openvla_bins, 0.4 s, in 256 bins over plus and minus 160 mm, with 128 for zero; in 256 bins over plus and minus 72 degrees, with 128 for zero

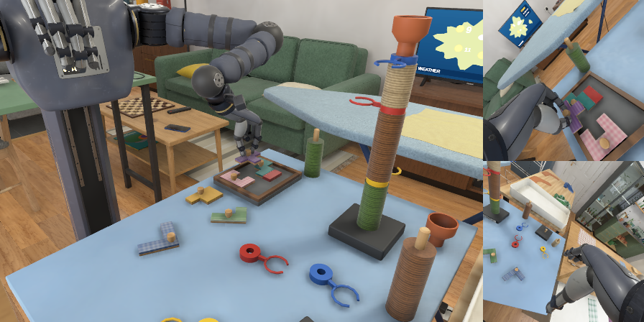R -242 -156 501, -1 89 46, 63 36 -69, 96, tips 15 -12 123, 21 106 124, 4 106 125, -13 107 122, -28 104 102. L 16 -28 914, -1 89 46, -82 26 -52, 4, tips 15 -34 125, 15 -62 125, 7 -44 72, -10 -40 64, -21 -39 58. Base. Camera 462, 1 -89 -46

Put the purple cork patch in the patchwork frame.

128 128 128 128 128 128 255 128 128 128 128 128 128 128 128 128 128 128 128 128 128 128 128 138 133 128 124 126 2 128 128 128 128 128 128 128 128 128 128 128 128 128 128 128 128 128 128
